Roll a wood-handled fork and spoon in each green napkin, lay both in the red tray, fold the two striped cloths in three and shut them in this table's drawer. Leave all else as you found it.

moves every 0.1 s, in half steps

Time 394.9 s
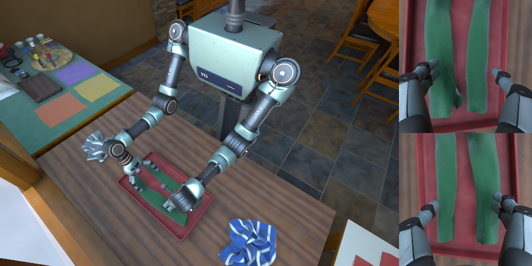C551 R440722357544589485438517423100t500441646i512558647m488558647e461669431 L474722335476589539562483577100t500559646i512442647m488442647e542670372

R510502513 L510504513
R511504514 L510502513
R510504513 L511502511
R510504513 L511504511
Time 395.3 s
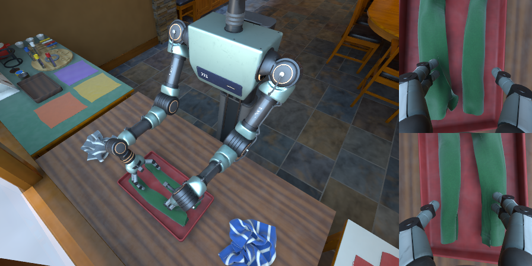C551 R442723359544589485438517423100t500441646i512558647m488558647e463671433 L476723338476589539562483577100t500559646i512442647m488442647e543672374

R513504513 L510506513
R513504513 L510506513
R510504513 L510506513
R510504513 L510504513
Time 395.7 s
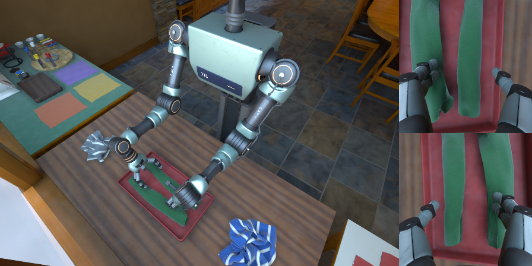C551 R444724362544589485438517423100t500441646i512558647m488558647e465673435 L477724340476589539562483577100t500559646i512442647m488442647e545674377

R510506513 L510506513
R511508514 L510508513
R511508514 L510506513
R511506511 L510506513
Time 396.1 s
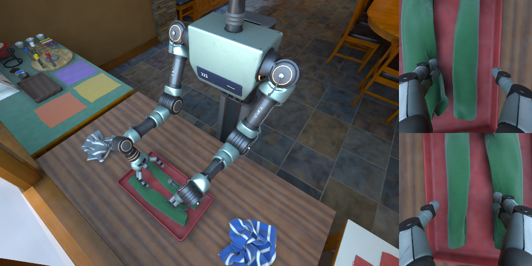C551 R446726364544589485439517423100t500441646i512558647m488558647e467675438 L479726342476589539562483577100t500559646i512442647m488442647e546675379

R511504511 L510506513
R510502513 L507504509
R510500513 L507502509
R510500513 L507500509
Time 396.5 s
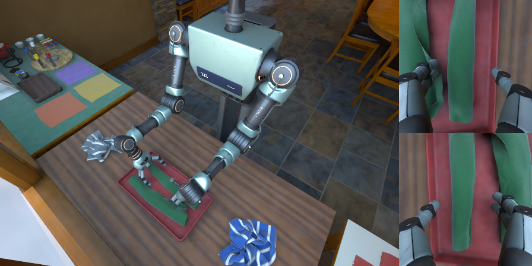C551 R448727366544589485438517423100t500441646i512558647m488558647e469676440 L481727344476589539562483577100t500559646i512442647m488442647e548677381

R510500513 L507500509
R507500509 L505500506
R505498506t500502500 L505500503t500498500i500501500m500501500
R501494504i500499500m500499500 L506494501
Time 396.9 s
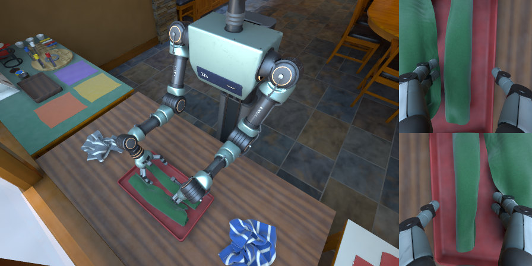C551 R449727368544589485439517423099t500441646i512558647m488558647e471677441 L482727345476589539562483577099t500559646i512442647m488442647e548677382

R497488502498500501500t500503500i500497500m500497500 L506488495498500501500t500497500i500503500m500503500
R491478505497500502500t500506500 L507478489497500502500t500494500m500503500
R488468504497500502500t500502500 L512470486t500498500m500503500
R484462502497500502500t500502500i500498500m500497500 L514462482497500502500t500498500i500502500m500503500
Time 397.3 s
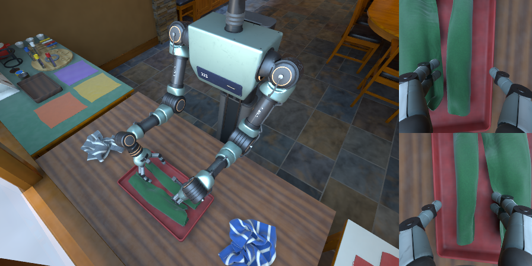C551 R447723369543589484438515423092t500446646i512555647m488555647e470677442 L483724343475589538562485577092t500554646i512445647m488445647e549677382

R483460501t500510501i500491501m500491501 L511460479t500491501i500508501m500509501
R488474501t500501500i500498500m500498500 L508472484t500499500i500501500m500503500
R496488501t500509500i500492500m500492500 Lt500491500i500508500m500508500
Rt500495499i500503499m500503499 L501498502t500504499i500498499m500496499
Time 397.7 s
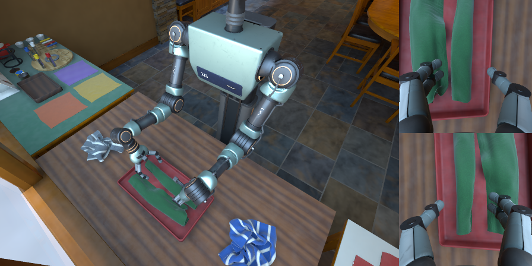C551 R445718369542589483438514423082t500451646i512550647m488550647e468677442 L485718340474589537562486577083t500550646i512449647m488451647e550677379

hold
Lm500495500
Rt500497500 Lt500503500
R486498495499500506500t500501500i500498500m500499500 L502498483494500499500t500499500i500501500m500502500
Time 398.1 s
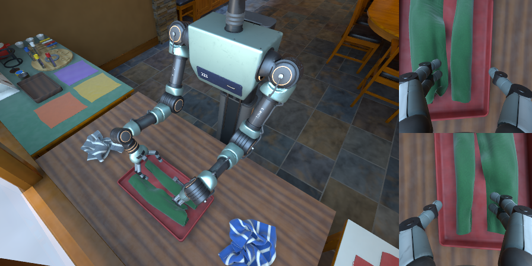C551 R445718369542589483438514423089t500446645i512553646m488552646e468677442 L485718340474589537562486577089t500553645i512448647m488447647e550677379

R462498484498500514500m500498500 L502498450486500498500i500502500
R445498475499498521500t500504500i500498500 L502496428480500498500t500497500i500501500m500501500
R445498475500498523500t500511500i500494500m500493500 L502498428479502496500t500492500i500505500m500504500
R453500476499500521500t500500501i500499500m500498500 L502502438479502496500t500498500i500503500
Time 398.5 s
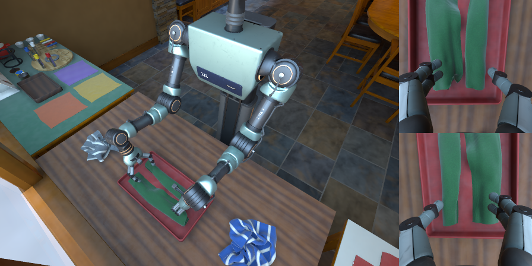C551 R435718364531593483438506422082t500451645i512550646m488550646e464674438 L485718327476593527562494578084t500550645i512449647m488449646e549674373

R461506480498500520500t500506500i500493500m500493500 L500506449480500498500t500497500i500504500m500505500
R466514483496500518500t500498500i500498500m500498500 L499512457480500498500t500492500i500508500m500509500
R470522485496500518500t500502500i500496500m500495500 L499522463480500498500t500501500i500501500m500501500
R480522490498500514500t500510499i500490500m500491500 L497522474486500498500t500493500i500507500m500507500
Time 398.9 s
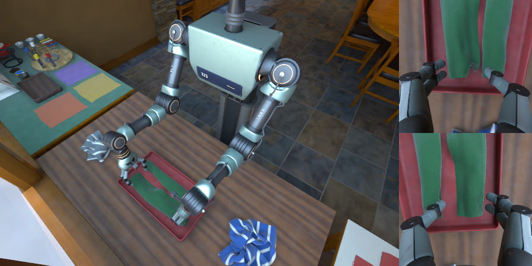C551 R427722360519596481437497422075t500453646i512546646m488545646e463672435 L485722317478597514563503578071t500544646i512456647m488456646e548673370

R491512495t500500499i500501500m500501500 L499512488t500503500i500498500m500498500
Rt500498500i500502500 Lm500498500
Ri500505500 Li500497500
hold
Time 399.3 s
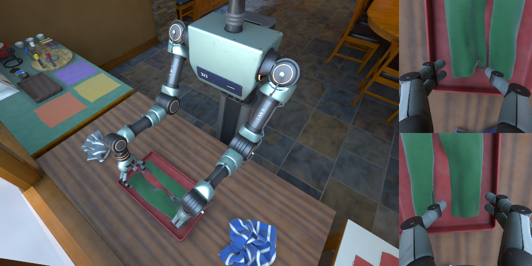C551 R425723359516597481438495422074t500454646i512545647m488545646e463672435 L484723315478597512563505578075t500546646i512455647m488455647e548673370

hold
R501510502 L500510503
R501524502t500501500i500499500m500499500 L498524504t500499500i500501500m500501500
R501528502 L499528506
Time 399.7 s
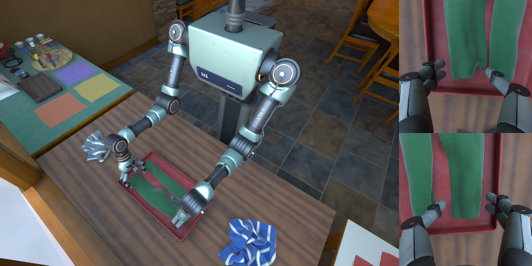C551 R425725359516597481438495422075t500453646i512545647m488546646e463672435 L484725315478597512563505578075t500547646i512454647m488455647e548673370

R500522500 L501522504
R501518502 L502518503
R500514503 L501514502
R500510503 L501510502
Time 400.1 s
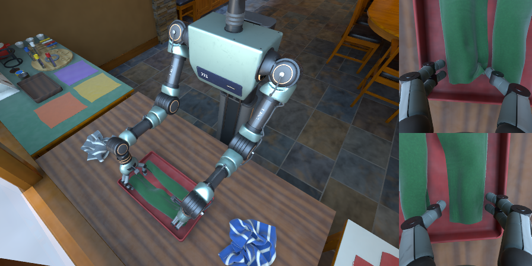C551 R425730359516597481438495422074t500454646i512545647m488545646e463672435 L484730316478597512563505578074t500546646i512455647m488455647e548673370

R501506502t500502500i500498500m500498500 L500506500
Rt500505500i500496500m500496500 L501502502498500501500t500495500i500504500m500504500
Rt500503500i500497500 Lt500497500i500503500
R500500500t500504500i500497500m500496500 L501500502t500496500i500503500
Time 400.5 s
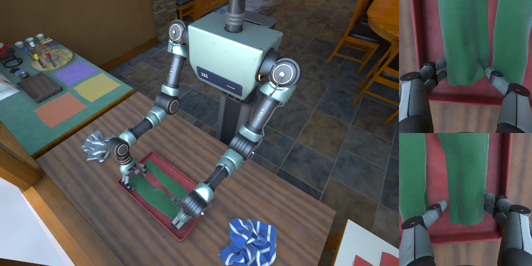C551 R425731359516597481438495422069t500456646i512542647m488542646e463672435 L484731316478597511563505578070t500544645i512457647m488458647e548673371

R500500500498500501500t500511499i500492500m500491500 Lt500487499i500510499m500509499
Rt500518498i500486499m500486499 Lt500478497i500516498m500516498
Rt500520496i500485498m500485498 L500500500t500476495i500519497m500518497
Rt500516497i500486498m500486498 L500500500498500501500t500481496i500516498m500516498
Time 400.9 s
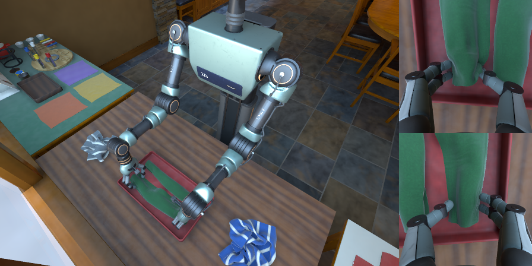C551 R425731359515597481438494422042t500472644i512531646m488530646e463672435 L484732316478597511563505578038t500526643i512471645m488471645e548673370

R501498502t500494502i500503501m500503501 Lt500490498
Rt500489503 Lt500500501i500502500m500502500
R500498500t500491502i500505501m500506501 L501496502t500509503i500495502m500495502
R500498500498500501500t500496501 L500498500t500515504i500490503m500490503
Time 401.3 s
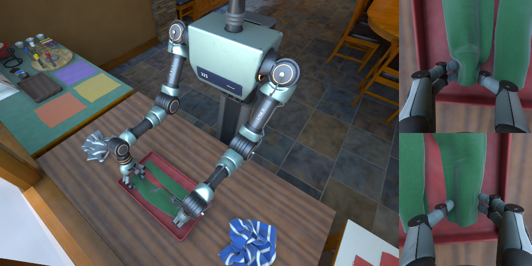C551 R425731359515597480438494422046t500469645i512532647m488531646e463672435 L484732316477597511563506578025t500520642i512478645m488478644e548673371

R500500500t500501500i500497500m500497500 Lt500510503i500493502m500493502
Rt500507499i500495499m500495499 L500498500498500501500
Rt500515496i500489498m500489498 L500500500t500501501i500501500m500500501
R500500500t500523493i500484496m500484496 Lt500495499i500505499m500505499
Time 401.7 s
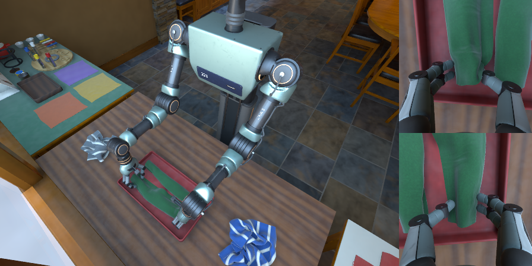C551 R425731359515597480438494422035t500474644i512527646m488527645e463672435 L483731315477597510563507578040t500528645i512471647m488471647e548673370

Rt500519494i500485497m500485497 L500500500t500489497i500510498m500509498
Rt500509499i500492499m500491499 L500500500t500481494i500514496m500515496
R500498500t500498503i500499501m500499501 L499498498t500481494i500516496m500515496
R500498500498500501500t500494504i500502502m500502502 L500498500498500501500t500491498i500509498m500509498
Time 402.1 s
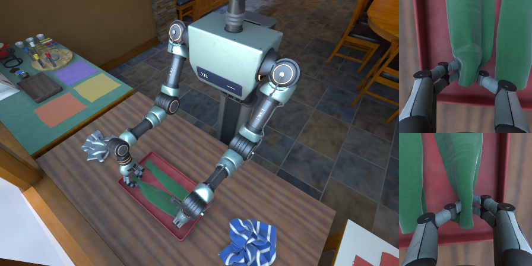C551 R425732358515597480438493422009t500489641i512515644m488515644e463672435 L483732315477597510563507578011t500512640i512484643m488485643e548673370

Rt500495503m500502502 L500498500t500501502i500501501m500501501
Rt500496502 Lt500505504i500499502m500499502
R500498500t500499501 L500498500
Rt500502500i500498500m500498500 Lt500501502
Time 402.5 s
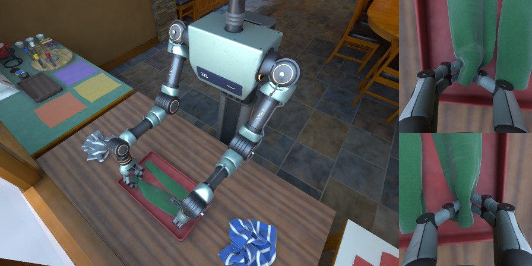C551 R425731358515597479438493422015t500484644i512517645m488517646e463672435 L483732315477597510562507578010t500513643i512486645m488486645e548673370

Rt500504499i500497499m500497499 L500498500t500498500i500502500m500502500
R500498500498500501500t500506498i500495499m500495499 L500498500498500501500t500496499i500503500m500503500
Ri500495499m500495499 Lt500496499i500504500m500504500
Rt500504499 Lt500496499
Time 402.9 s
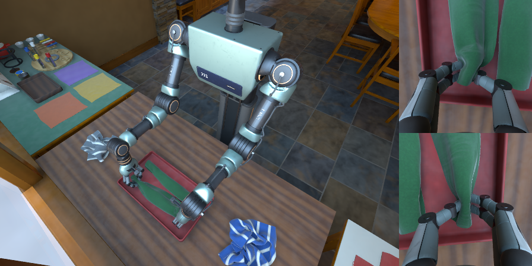C551 R424731358514597479438492422007t500489643i512513645m488513645e463672435 L483732314476597509562508578005t500511643i512488645m488488645e548673370

Rt500503499i500497499m500497499 L501498502t500496499i500504499m500504499
Rt500503499i500497499m500497499 Lt500496499i500504499m500504499
Ri500497500 L500498500
Rt500503500 Lt500497499
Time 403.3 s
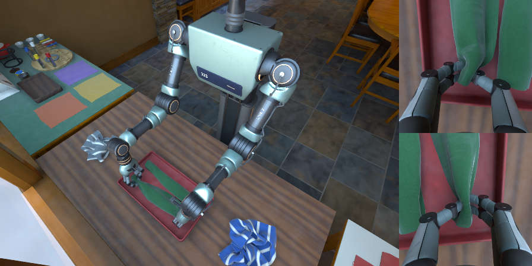C551 R424731358514597479438492422004t500490642i512511645m488512644e463672435 L482732314476597509562508578001t500509643i512491645m488490645e548673370

Rm500497500 L501498502498500501500i500503499m500504499
R501498502498500501500i500497499 Lt500496499
Rt500504499m500496499 Li500503499
R501500502i500496499m500496499
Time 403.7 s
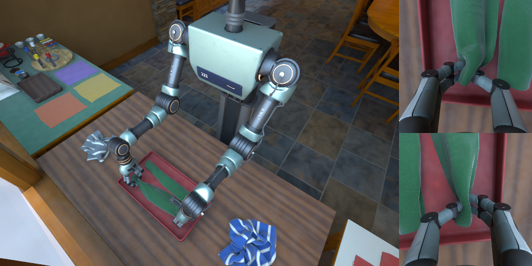C551 R424731358514597478438491422003t500491643i512510645m488511645e463672435 L482731314476597508562509578000t500508643i512491645m488491645e548673371

Rt500504499m500496499 Li500504499m500504499
hold
Rt500505499i500496499m500495499
Rt500505498 Lt500495498
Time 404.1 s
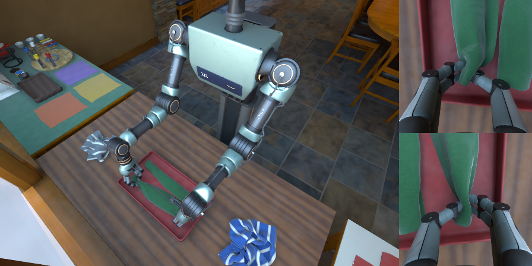C551 R424731358514597478438491422002t500491644i512510645m488511646e463672435 L482731314476597508562509578000t500508643i512492645m488491645e548673370

Rt500507497i500494498m500493498 Lm500505498
Rt500510496i500492497m500491497
Rt500511495i500490497m500490496
Rt500513494i500489496m500489495
Rt500515492i500488495m500487494
Rt500516491i500487494m500486493
